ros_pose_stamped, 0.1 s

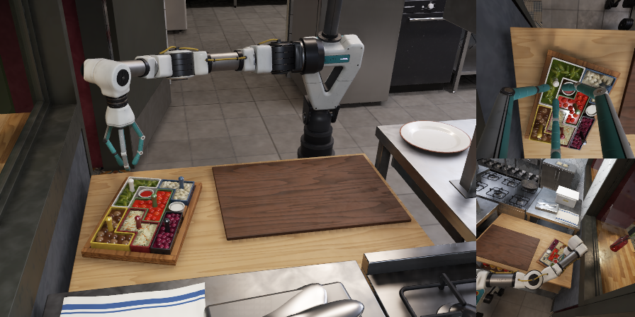R 457 -766 911, -1 2 -100, 48 88 1, 30, tips 0 -21 199, 18 11 199, -19 11 199. Base. Camera 1755 -620 1683, -85 13 -51, 15 99 0
pose: {position: {x: 0.4567, y: -0.7659, z: 0.9112}, orientation: {x: -0.248, y: -0.969, z: -0.009, w: 0.007}}
gripper: {position: 0.0301}
thumb: {thumb_x: 0.0000, thumb_y: -0.0212, thumb_z: 0.1990}
index: {index_x: 0.0183, index_y: 0.0108, index_z: 0.1993}
middle: {middle_x: -0.0188, middle_y: 0.0113, middle_z: 0.1990}
base: {forward: 0.0000, left: 0.0000, turn_left: 0.000}

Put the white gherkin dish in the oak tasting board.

pose: {position: {x: 0.4565, y: -0.7657, z: 0.9566}, orientation: {x: -0.248, y: -0.969, z: -0.004, w: 0.002}}
gripper: {position: 0.0302}
thumb: {thumb_x: 0.0000, thumb_y: -0.0207, thumb_z: 0.1989}
index: {index_x: 0.0182, index_y: 0.0108, index_z: 0.1994}
middle: {middle_x: -0.0182, middle_y: 0.0117, middle_z: 0.1989}
base: {forward: -0.0001, left: 0.0000, turn_left: 0.000}
